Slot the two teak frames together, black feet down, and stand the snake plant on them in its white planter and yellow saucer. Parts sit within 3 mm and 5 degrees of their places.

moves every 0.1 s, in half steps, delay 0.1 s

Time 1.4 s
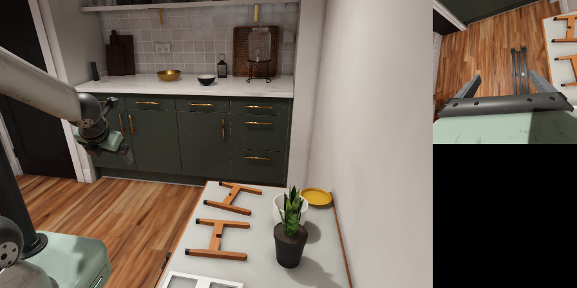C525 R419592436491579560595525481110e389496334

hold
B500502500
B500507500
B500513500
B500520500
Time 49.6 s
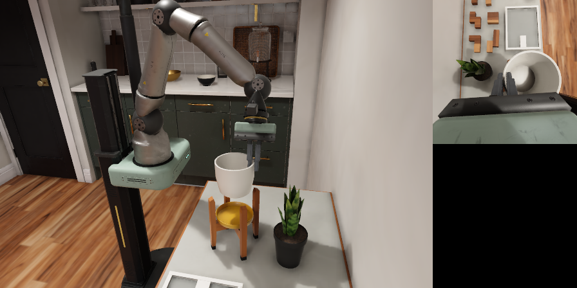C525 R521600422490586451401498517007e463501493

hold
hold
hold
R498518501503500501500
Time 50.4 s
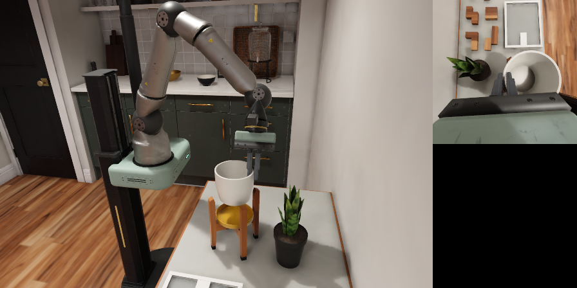C525 R521608421489587452401497517007e467503490

R498558501
R498544501
R498528501
R498516501
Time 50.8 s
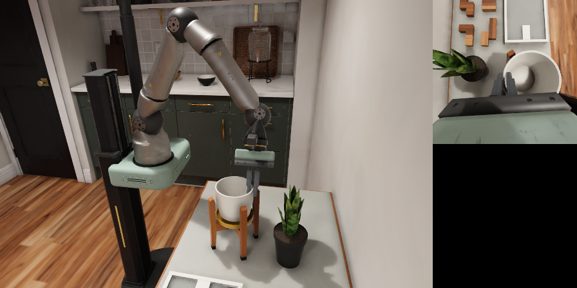C525 R521621421489587452401497517007e474507488

R500510500
hold
hold
hold
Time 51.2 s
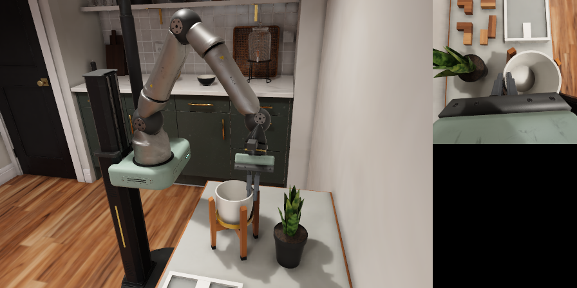C525 R521624422489587452401497517007e476508487

hold
hold
R500500500500500500521
hold
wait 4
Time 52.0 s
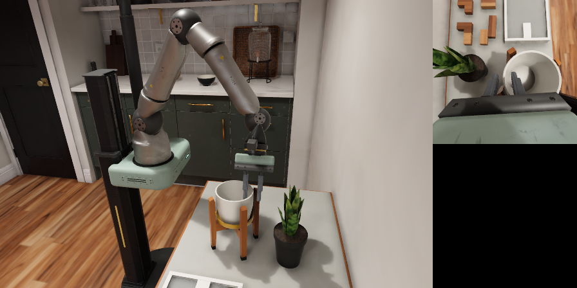C525 R521624422489587452401497517028e476508487

R502482510
R504464519
R505454525499500498500
R511456526496500501500
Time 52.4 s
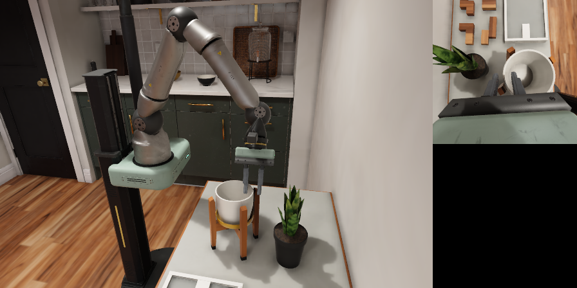C525 R522617425490587452401497517028e472506490

R527462528487502502500
R548472527478504503500
R568490528472504505500
R581506526467502506529e581540539
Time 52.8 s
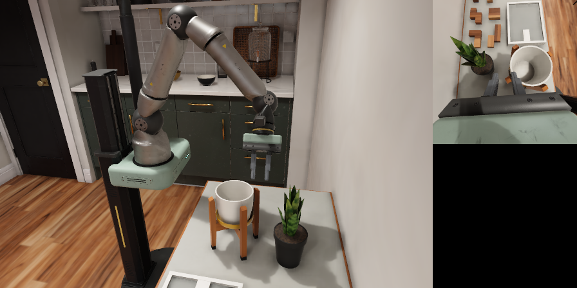C525 R531611431486579440402498519028e477507496

R579524516465502505500
R569540501465502505540
R555558484465500505530
R541570472466498504527
